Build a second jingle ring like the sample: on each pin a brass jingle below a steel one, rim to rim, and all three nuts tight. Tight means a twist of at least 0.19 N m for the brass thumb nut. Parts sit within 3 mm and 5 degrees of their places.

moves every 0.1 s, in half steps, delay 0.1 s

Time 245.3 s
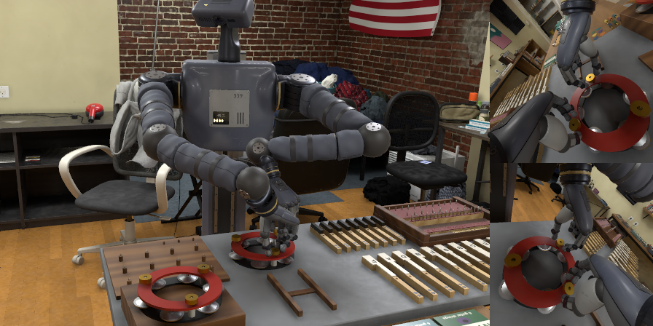C516 R520634535500600500570500572028t515526624i523569626m506568625r490540566l479539559e447576564 L525634564500600500436500577028t515475625i523432625m506432625r490459566l478461559e588575586

hold
R500500500t500504500i500494500m500494500 Lt500494499i500504500m500505500
Rt500501499i499499499m500499499 Lt500500499i500504500m500504500
Rt501505499i499498499m500498499r500500499l500500499 Li500504500m501500500
Rt501510497i499496498m500497498r500500497l501500497 Lt500495499i500500499m500501499
Rt501512497i500495499m500496498 Lt501488497i500501499m500503498r500500498l501500498
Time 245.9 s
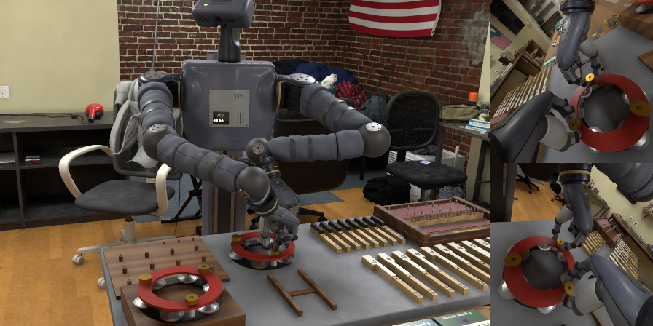C516 R520634535500600500570500572019t515528624i523562625m506563625r490540565l479539559e447576564 L525634564500600500436500577020t515472624i524437625m506437626r490459566l478461559e588575586

Rt501512497i500495499m500495498r500500497l501501497 Lt501484497i499503499m500506498r500500497
R500500500500512500500r500500497l501500497 L500498500500512500500t501489497m500505498l501499497
R500500500500534500500i499495498r500500497l500500498 L500498500500534500500t501489497r500500497
R500500500500552500500t500509498i499496499m499496499r500500497l500500498 L501500497500552500500t501488497i500505499m500506498r500500497l501500498e541466520
R500500500500566500500i499497499r500500497l500500498 L499500498500566500500t500487496l500500498
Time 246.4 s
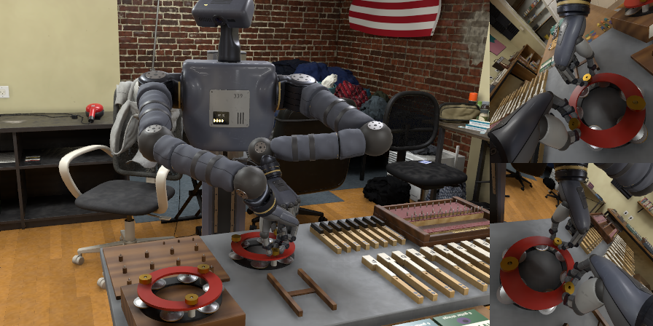C516 R520634534500600500578500563017t515529624i524561625m507562625r490540561l479539555e442577564 L525634565500600500446500584017t516469624i523436625m506437625r490459563l479460556e590574587

R500500500500574500500t501509498l500501498 L500498500501574502500t500486496m500507498r500500497l500500498
R500500500499576498500r500501498l500501498e432490498 L500498500501576502500m500507497l500500498e561460546
R500500500499576498500 L500500500500574500500i499505498r500499497l500499498
R500500500500574500500 L500500500500572500500
R500500500502572499500t502512497i499495499m500494498r499501499l500501499e476504504 L498500501501572502500e540462544
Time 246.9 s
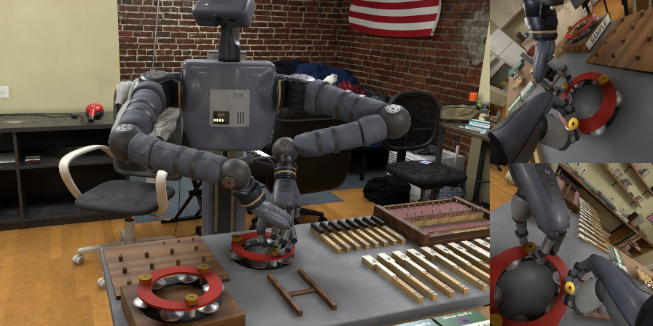C516 R520634534499600500600500494017t514530624i523561625m506563625r491541557l479541552e423574563 L525634564501600500516500599017t516469624i524437625m506437625r490459558l479460553e607562600

R500500500502572499500t502513496i499494498 L498498501501572502500r499499498l500499499
R500500500499562498500r499501499 L498498501499560503500
R499500498497534499500m500493497r500502499 L498498501499532503500
R499500498500512500500t503512497
hold
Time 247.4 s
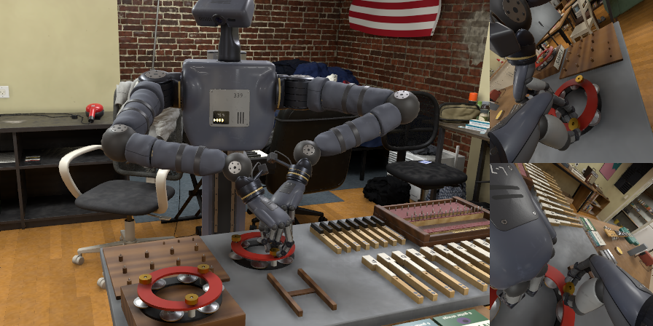C516 R521634535501600500586499448017t514530624i523561625m506563625r490542556l478542551e421577564 L525634564500600500560500580017t516469624i524437625m507437625r490458556l478459552e611555605

hold
Rt502509498i499497499m500496498
hold
R498500501
Rt502509498
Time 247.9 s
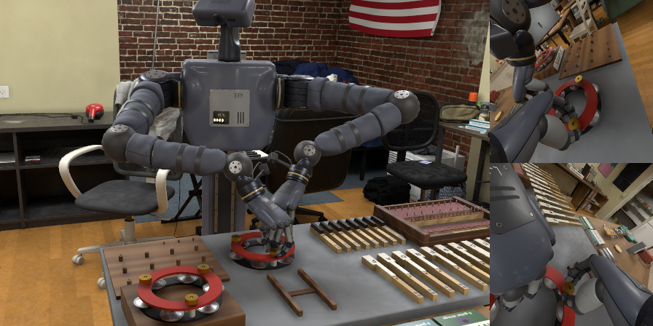C516 R520634534500600500585500447017t515530624i523561625m507563625r490543556l478542551e421577564 L525634564500600500560500580017t516469624i524437625m507437625r490458556l478459551e611555605

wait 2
R497500499500494500500t501505499i500498499m500497499 L500498500500496500500t500492498i499503500m500504499
R497500499500484500500t500501500i500499500m500499500 L500500500500486500500t500499500i500501500m500501500
R497500499501464502500t500499500i500501500m500501500 L498500501500464500500t500501500i500499500m500499500e491520489
R498500501500444500500t499498500i500502500m500503500 L498500501500444500500t500502500i500498500m500498500
R498500501500434500500t499497500i500503500m500503500 L500500500500434500500t501503500i500496500m500497500
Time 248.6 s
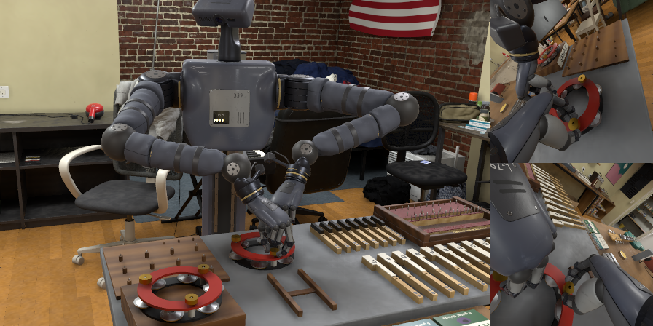C516 R520634534499600500594501465020t515528624i524563625m507564625r490543556l478542551e421576563 L524634564500600500544500590020t515471625i524436625m507435626r490458556l478459551e609559603

R500500500500430500500 L499500498499432498500t501503500e462532457
R501500502500430500500 L500500500499432498500
R501500502500430500500m500501500 L500500500500432500500t500502500m500499500r500502503l500501503
R500498500500430500500i500501500m500501500r500500503l500499503 L500500500502432499500t499501500r500502506e444530454
R500498500500432500500i500502500m500501500r500499504 L500500500501432497500r500500505
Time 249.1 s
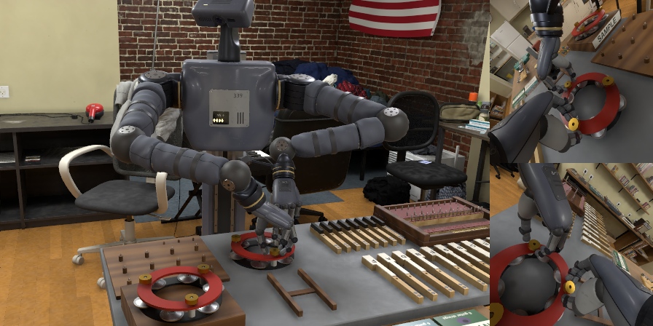C516 R520634534499600500596501529025t515526624i524566625m507567625r490543556l478541551e432578563 L524634564499600500481500598026t516474625i524433625m507433626r490459558l478459553e598569592

R500500500500432500500m500501500r500496505l500498506 L500500500501432497500i500499500m500499500r500500503l501502503
R500500500500436500500r500498505 L498502501502436499500r500500502l501502503e447524468
R503498501500460500500r500500504l500500503 L500502500500460500500r500500502l501501503
R500498500500486500500r500501503l501500502 L500500500499486498500r500500502
Rr500500502 Lr500500502l500500502
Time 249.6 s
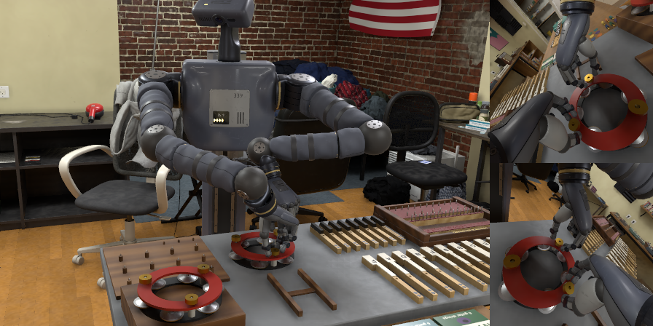C516 R520634534500600500571500571027t515526624i524568625m507568625r490541563l478539557e446576564 L524634564499600500437500577027t515474625i524432625m507432626r490460563l479461557e588574586

Rr500500502 Lr500500502
R500500500r500499501l500500501
Rr500500501
R502502499
R502502499
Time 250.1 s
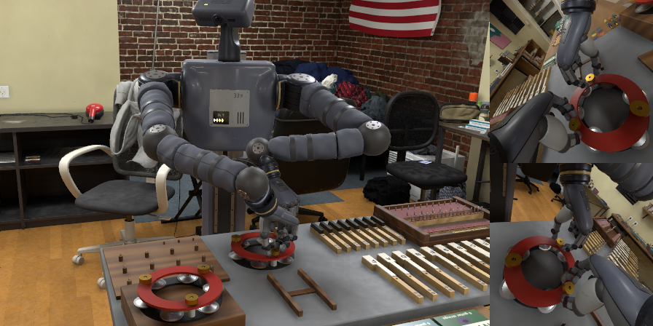C516 R520634534500600500570500571027t515526624i524568625m507568625r490540566l478539559e447576564 L524634564500600500436500577028t515474625i524432625m507432626r490460566l478461559e587574585

hold
hold
Rt500505500i500495500m500495500 Lt500494500i500504500m500506500
hold
Ri500495500m500495500 Li500505500m500506499
Rt501501500i499500500m499500500 Lt500500499i500505500m500504499
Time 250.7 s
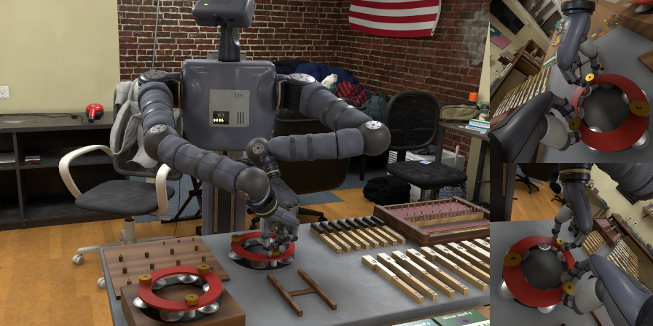C516 R520634534500600500570500571020t515529624i524564625m507564625r490541566l478539559e447576565 L524634564500600500436500577020t515471625i524435625m507436626r490460566l478461559e587574585

Rt501506498i500498499m499498499r500500499 Lt500496499i499500500m500502499
Rt501512497i499496499m500496498r500500497l501500497 Lt501490497i499502499m499504498r500500499l501499499
Ri500495499m500495498 Lt501484496i499504498m499506497r500500497l501499497
Rt501508498i499496499m500497499r500500497 Lt502483495i499505498m499507497
R501498502500512500500t501508498m500496499r500500497l501500498 L500500500500512500500t502485496r500500497l501500497
R501498502500532500500t501509498i499496499l500500498 L502498499500534500500r500500497e524476510
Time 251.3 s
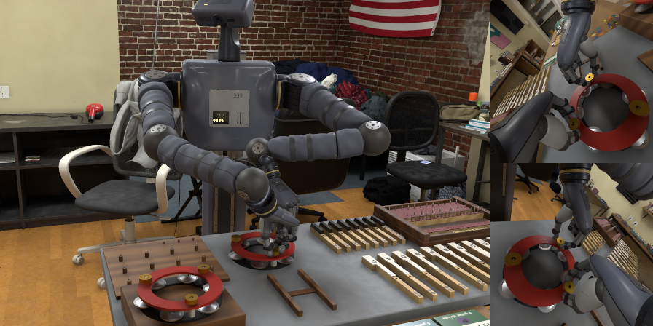C516 R520634534500600500571500571017t515530624i524563625m506563625r490540562l479539556e446577564 L524634564500600500437500578017t515469624i523437625m506438625r490459563l479460556e588574586

R501500502500552500500r500500497l500500498 L502498499500552500500l500500498
R500500500500568500500l500500498e420506497 L499498498500566500500t500486496i500506499r500500497l500500498
R500500500500574500500r500501497l500501498 L499498498500574500500
R500500500499576498500 L500498500498576501500r500499497l500499498e559462547
R500500500499576498500 L500500500501576502500
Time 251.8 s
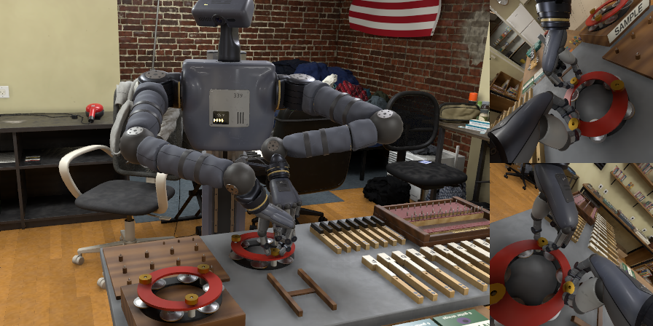C516 R520634534499600500596501529017t514530624i523562625m506563625r490541559l479540553e431578563 L524634564501600500482500598016t516469624i524437625m505439625r490460559l479461553e598566592

R501500502500576500500t502511497m500496498r499501498l500501498 L500500500501574502500e549462549
R501500502500576500500t502512496i499495498m500495498e476502504 L500498500501574502500r500499498l500499499
R500500500502576499500t503513496i499494498m500494498 L498500501500576500500
R502498499501560497500r500501499 L498498501499558503500
R502498499499530498500l500501500 L500498500499528503500
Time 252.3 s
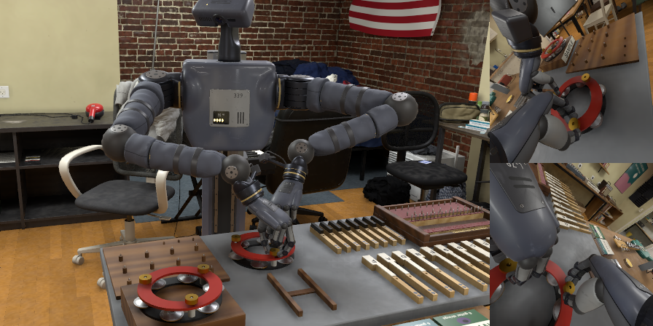C516 R520634534500600500589500454017t514531624i523562625m506563625r490542556l478541551e421578564 L525634564501600500555499583016t515469624i524437625m505439625r490458556l478459551e611554604

hold
hold
R500498500501494502500t502510497i499496499m500495498 L498498501500494500500t499489497i499504499m501504499r500499500
R500500500501484502500t500503499i500499499m500498499 L497498499500484500500t500496499i500501499m500501499
R500500500500464500500t500499500i500501500m500501500 L497500499500464500500t500501500i500499500m500499500r500501500e487520486
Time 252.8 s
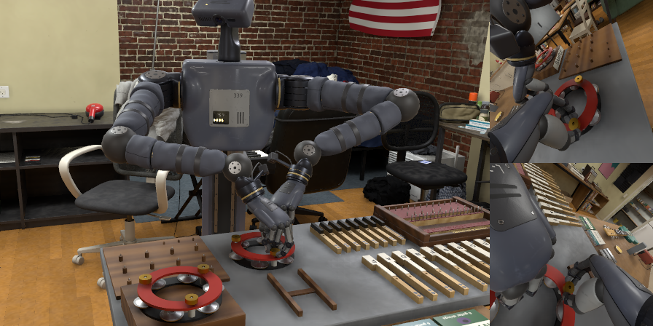C516 R520634534500600500586500449017t515531624i524562625m506563625r490543556l478542551e421578564 L525634564500600500560500580017t515469624i524437625m506438625r490458556l478459551e611554604

R501500502500444500500t500498500i500502500m500503500 L498500501500444500500t501502500i500498500m499498500r500501500
R500500500500434500500t500497500i500504500m500504500 L498500501500432500500t501502500i500496501m500497500
R499498498500432500500 L500500500500430500500t501503500i500496500m500497500e463532459
R500500500500430500500t499498500 L500500500500430500500
R500500500500430500500m500501500r500499501l500499501 L500500500499430498500m500498500r500500501l500501501
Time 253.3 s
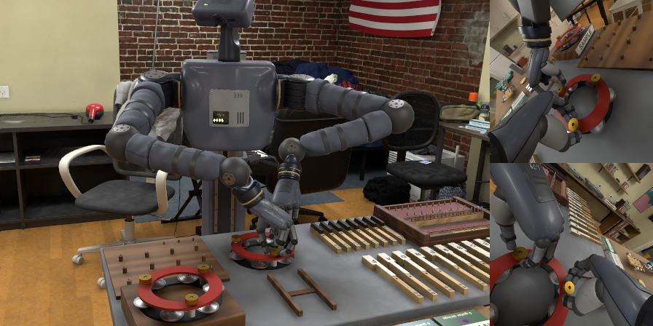C516 R521634534500600500600500496025t515527624i524566625m506567625r490543556l478542551e424577563 L524634564499600500513500599024t516473625i524433626m506435625r490458556l478459551e605562598

R498500501500430500500t500499500i500501500m500501500r500499502l501498503 L500502500501432497500m500498500r500502503l500501504e444534454
R500500500500430500500r500498506l501497505 L500502500502432499500r500501506l500501503
R500500500500432500500l500499504 L501500502500430500500t499500500r500501504l501501506
R501498502500436500500l500500502 L501500502499434498500m501499500r500500503l501501504e447524466
R501498502500460500500r500500502l500500502 L501500502501460497500r500500502l501501504
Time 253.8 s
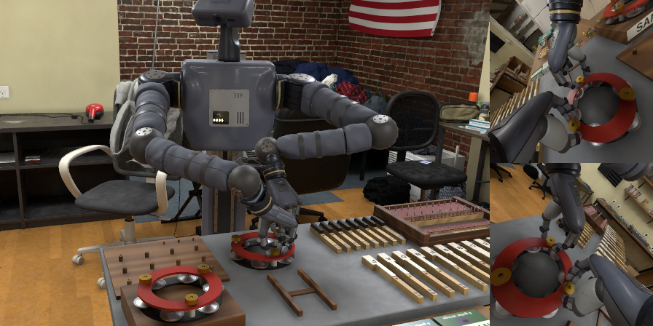C516 R521634534500600500581500558027t514526624i524567625m506568625r490540561l478539555e441578564 L524634564499600500451499587027t515475625i524432625m506432625r490460561l478460555e592571588

R500500500r500500502 Lr500500502l500500502
Rr500500502 L498500501r500500502
Rr500500502l501500502 Lr500500502
Rr500500502 L500500500500500500500r500500502
Rr500500502
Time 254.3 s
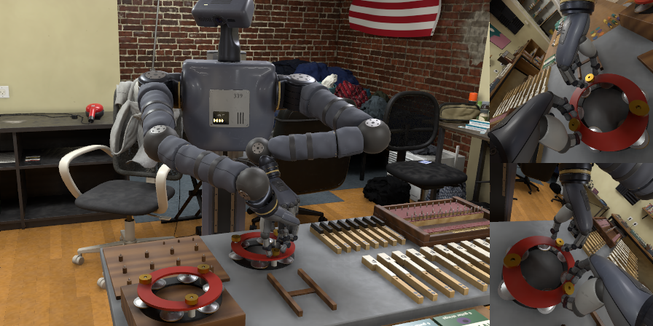C516 R521634534500600500570500571027t515525624i524567625m506568625r490540564l478539558e447577565 L524634564500600500436500577028t515475625i524432625m507431625r490460565l478461559e587572585

Rt500504500i500497500m500495500l500500501 Lt500494500i500504500m500505500
hold
Rt500504500m500495500 Lt500494500i500504500m500505500
Rt501499500i500497501m500496500 Lt500500499i500504500m500505500
Lt501496499i499501500m500501500
Ri500496500m499500500 Lt501490497i499502499m499503498r500500498l500500499
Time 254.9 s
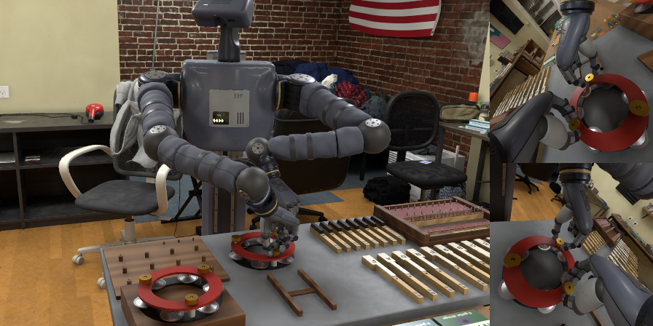C516 R521634534500600500570500571021t514527624i524564625m506563625r490540566l478539560e447577565 L524634564500600500436500577019t515471625i524436625m507436626r490460566l478461560e587572585

Rt500505499i500500499m500498499 Lt501484496i499504498m499505497r500500497l501500497
Rt500508499i500499499m500497499r500500497l501500498 Li499505498
R500500500500512500500 L500500500500512500500i499506498m500505498r500500497l501499497
R500500500500532500500t501507499m500496499r500500497l501500497 L502500499500532500500r500500497e519478509
R500500500500552500500t501508498i499498499m500495498r500500497 L502500499500552500500r500500497l500500498
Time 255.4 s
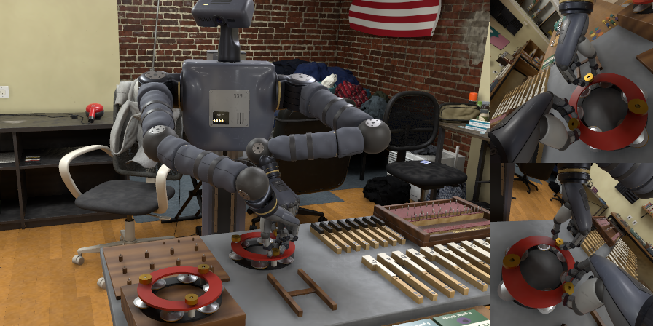C516 R521634534500600500575500566019t515528624i524562625m506562625r490540563l479539558e443578564 L524634564500600500442500581016t515469624i523437625m506438625r490460562l479460556e589570585

R500500500500566500500t502510497i499497499l500500498e422506496 L499500498500568500500r500500497l500500498
R500500500500574500500t502511497m499494497r500500497l500500498 L500498500498574501500
R500500500500576500500t502512497i500496499m499493497l500501498 L500498500498576501500r500499497l500499498e561460546
R501500502499576498500t502513497i499495499r500501497l501501498 L500500500500576500500
R499500503499576498500m500493497l500501498e459490500 L500500500501576502500
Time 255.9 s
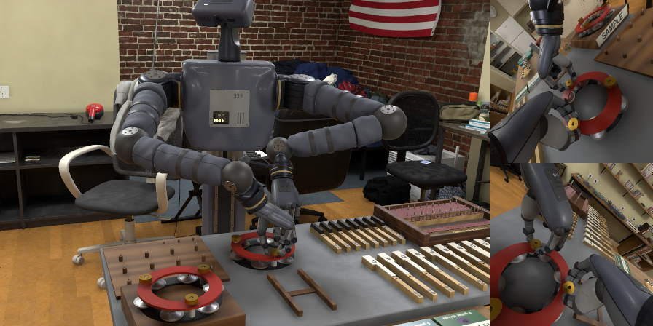C516 R521634534499600500600501508017t515529624i524562625m506561625r490540560l479540554e425577563 L524634564501600500503500600016t515469624i523437625m506438625r491460558l479459553e603561596

R501500502500576500500r500501498l500501498e474506505 L500498500501576502500r499499499l500499498
R500500500500578500500r500501498l500501498 L500498500499576503500e528454531
R500500500499560498500 L499498498499558503500
R500500500499530498500 L499498498498528501500t500486496r500498499
Rr499501499
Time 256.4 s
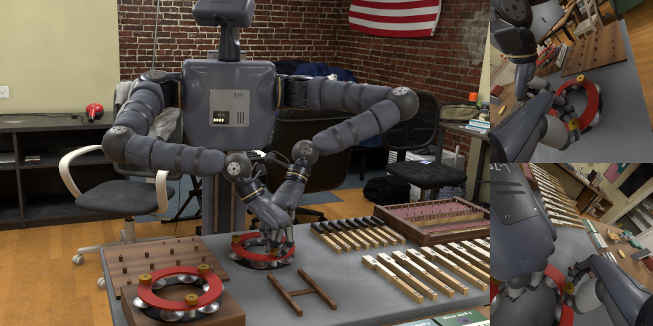C516 R521634534501600499586499449017t514529624i523562625m506562625r490542557l479541551e421579564 L525634564500600500560500580016t515469624i523437625m506438625r490458557l478458551e610551603

hold
hold
R500500500501494502500t501507498i500498499m500496498 L497498499500494500500t500493498i500503499m500502499
R500500500501484502500t500501500i500499500m500499500r501500500 L499500498500484500500t500501500i500501500m500501500
R500500500501464502500t500498500i500501500m500502500 L500500500501462502500t500502500i500498500m500498500
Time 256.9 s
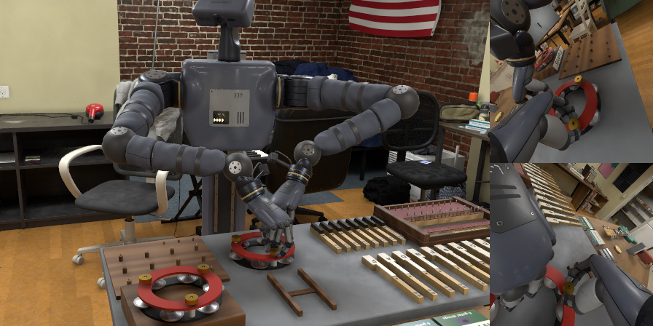C516 R521634534500600500586500449017t514529624i523562625m506562625r490542556l478542551e421578564 L525634564500600500560500580017t515469624i524437625m506438625r490457556l478458551e610552603

R500500500500442500500t500497500i500503500m500503500 L500500500500442500500t500502500i500497500m500497500
R500500500502432499500t500496500i500504500m500504500 L498500501500434500500t500503500i500496500m500496500e471536467
R500500500502432499500t500498500 L498500501500430500500
R500500500500432500500m500503500r499499502l500499501 L498500501500430500500i500501500
R498500501499430498500i500501500r500497503l501497503 L498500501499430498500t501501500i500501500m500499500r500502502l500501502e447534451
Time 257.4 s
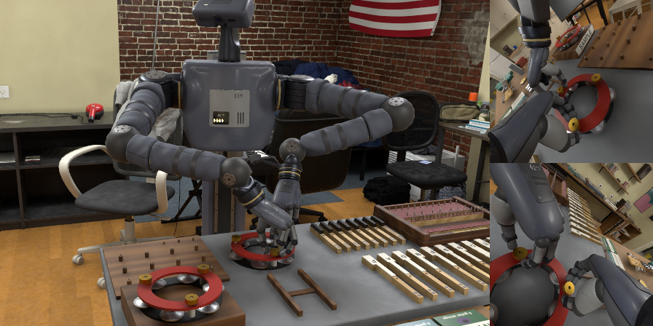C516 R521634534499600500600501497026t514525624i523566625m506566625r491542556l479542551e424578563 L525634564500600500513500599025t515473625i524433625m506434625r490457556l478458551e605560597

R500500500499430498500i500501500m500502500r500499506l500498505 L500500500499430498500i500500501m500499500r500501504l500501503
R500500500500430500500i500501500r500499504 L500500500502432499500t500501500r500503504l501502506e444532461
R500500500500430500500r500499503l500499503 L498500501502432499500i500499500r500501506l500500504
R500498500500436500500r500500502l500500502 L498500501499436498500r500500504l500500502e444522465
R500498500500460500500r500500502e554482504 L499502503499460498500i500499500m500499501r500500504l500500502
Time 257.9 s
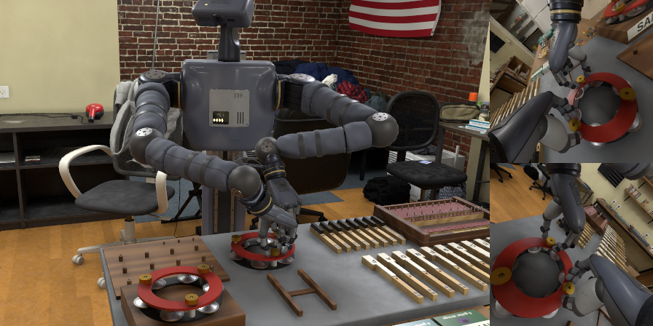C516 R521634534500600500581499559028t514525624i523568625m506568625r491540562l478539556e441578564 L524634564499600500451500587027t515474625i524433626m506432625r490460561l478460556e591570587

Rr500500502l501500502
Rr500500502 L498500501502498499500r500500502
Rl500500502 L500498500l500500501
Rr499501501 Lr500500501
hold
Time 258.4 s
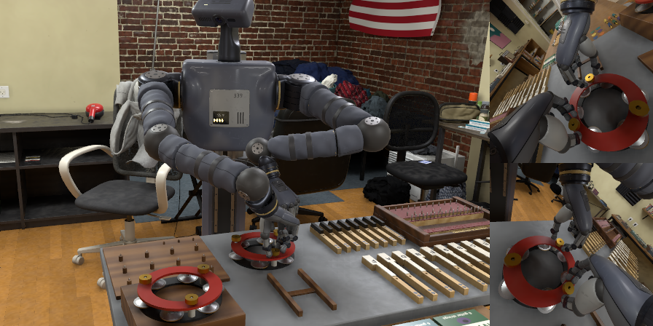C516 R521634534501600500570499572028t514525624i523568625m506568625r490540565l479539560e448576564 L524634564500600500436500577028t515475625i524432626m506431626r490460566l478460558e587571584

Ll501500501
Rt501505500i500496500m500495500 Lt500494500i500506500m500506500l501501501
hold
Rt500505500i500496500m500495500 Li500506500m500506500
Rt500499500i500496500m500496500 Lt500498499i500501499m500501499
Rt500504499i500499500m500498499l501500499 Lt501493498i499502499m500503498r500500499l500500499
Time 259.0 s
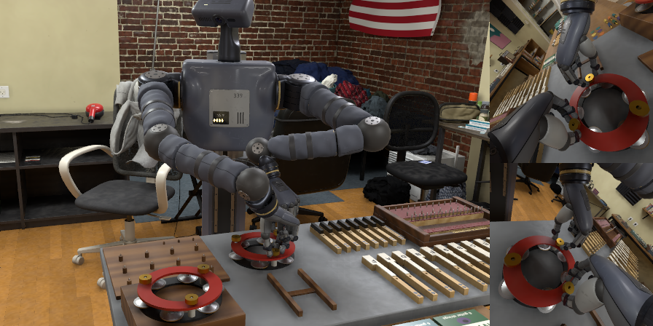C516 R520634534500600500570499572020t515528625i523564625m506564626r490540566l478539560e448576564 L524634564500600500436500577019t515471625i524437626m506437626r490460566l479461559e587571584

Rt501510497i500497499m500496498r500500498l501500498 Lt501489496i499504498m500505497r500500497l500500497
Rt502516495i499496498m500495497r500500497l501500497 Lt501487497i499505499l501500497
Rt501514496 L500500500t501487497i499506499m500506498r500500497
R501500502500512500500t501514496i499495498m500493497r500500497l501500497 L500500500500512500500r500500497l501499498
R501500502498532501500t501513497r500500497 L500500500500532500500t501487496l500500498
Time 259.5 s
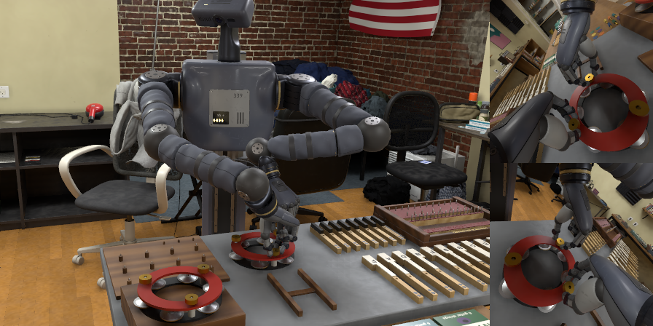C516 R520634534500600500570500571017t515530624i523562625m506563625r490540563l479539557e448576564 L524634564500600500437500578017t515470624i524438625m506437625r490460563l479461556e587571584

R500500500498552501500l501500498 L500500500500552500500i499506498r500500497l500500498e538468519
R500500500500568500500m499493498r500501497l500500498 L500500500498568501500t500486496r500500497l500500498
R500500500500576500500e422498496 L500500500498574501500l500499498e558460541
R500500500500576500500r500501497l500500498 L500500500500576500500r500499498l500499498
R500500500501576497500 L502500499501576502500
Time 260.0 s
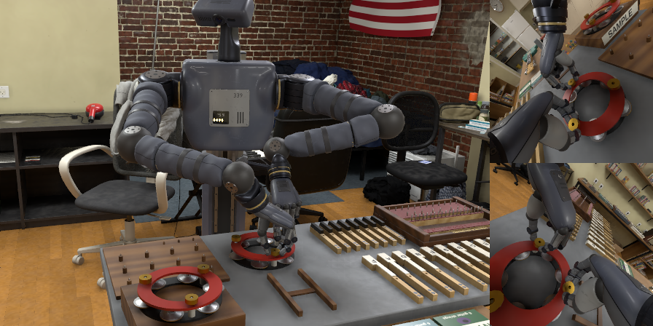C516 R520634534499600499598501522017t515531624i523562624m506563625r490541559l479539554e431578563 L524634564501600500488500599017t515470624i523438625m506438625r491460559l479460553e597563590

R500500500501574497500 L502500499501574502500e551462550
R501500502500574500500r500501499l500501499e474514506 L500500500500574500500r499499499l500499499
R502500499500576500500e488540514 L500500500500576500500
R502500499501564497500 L500498500501562502500
R501498497499534498500m500493497r499501499l500501499 L502498499499530503500r500499499
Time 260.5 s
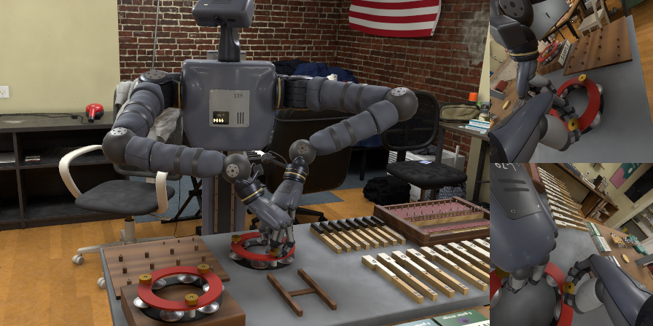C516 R521634534500600500587500451017t514531624i523562624m506563625r490542557l478540552e421580565 L524634564501600500559500581017t515470624i523438625m506437625r490459557l478459551e609551602

hold
R500500500
R500500500
R500500500501498502500t501507498i500497500m500496499 Lt500493498i500503499m500503499
R500500500501492502500t500501500i500499500m500499500 L500500500500494500500t500499500i500501500m500501500
R500500500500476500500t500499500i500501500m500501500 L500500500502478499500t500501500i500499500m500499500
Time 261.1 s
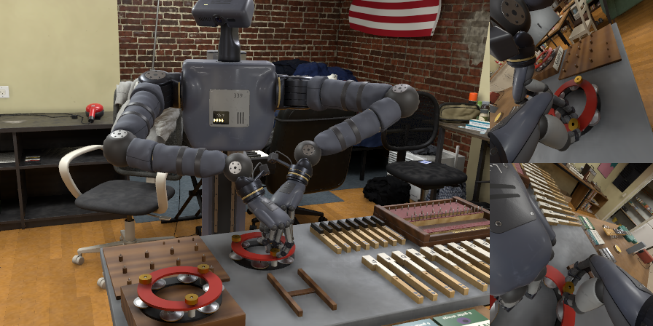C516 R521634534500600500585500447017t514530624i523562625m506563625r489542556l478541551e422581565 L525634564500600499561500579017t515470624i524438625m506437625r490458556l478459551e610551603

R500502500500454500500t500498500i500503500m500503500 L500500500502454499500t500502500i500497500m500497500
R500502500500438500500t500497500i500504500m500504500 L500502500500436500500t500503500i500496500m500496500e481536475
R500500500502432499500 L500500500500430500500t500504500
R499498498502430499500i500500499 L499500498500430500500t500502500i500498500
R500498500500430500500t500499500i500501500m500501500r500498502l501499502 L498500501499432498500t500501500i500498500r500502503l501502502e452534453
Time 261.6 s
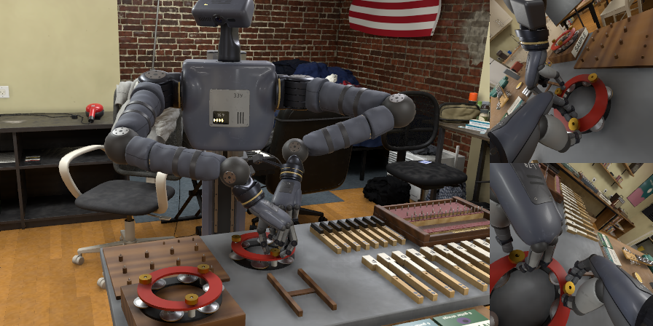C516 R521634534500600500599500489025t514526625i524566625m506567626r489542556l478541551e423579564 L525634564500600501521500598025t515473624i524434625m506433626r490458556l478459551e606558598

R500500500500430500500r500498506l501498505 L498500501499432498500r500502506l500502505
R500500500500430500500i500502501 L500500500499432498500r500500505l500502505e442530455
R500500500500430500500i500502501 L500502500500432500500r500500503
R501500502500430500500r500500502l500500502e583476502 L498500501502430499500r500500502
R501500502500444500500r500500502 L498500501501444497500r500500502l501500502
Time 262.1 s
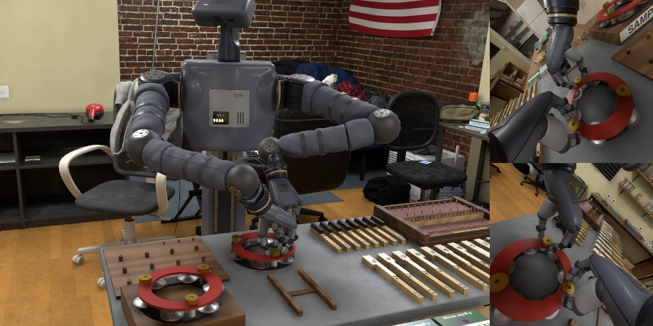C516 R521634534500600500585500552027t514526625i524567625m506568626r490540562l479539556e439579564 L525634564499600499457500590027t515475624i524432625m506432626r490459562l478461556e593567587

R499498498498472501500l500500502 L500500500501472497500r500500502
Rt501500500r500500502 Lr500500502
Rr500500502l501500502 L498500501500500500500r500500502l500500502
R500500500500500500500r500500502
hold
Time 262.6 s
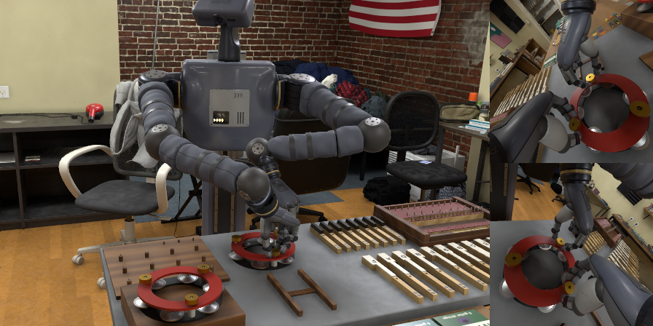C516 R520634534500600500569500572027t515526625i524568626m506568626r490540565l478539559e448576565 L524634564500600500435500576027t515475624i524432625m506432626r490460565l479461559e587572584

hold
Rt500506500i500494500m500494500 Lt500495500i500505500m500506500
hold
Rt500506500i500494500m500494500 Lt500495500i500506500m500506500
Rt500503499i500499499m500499499 Lt500499500i500501500m500502499
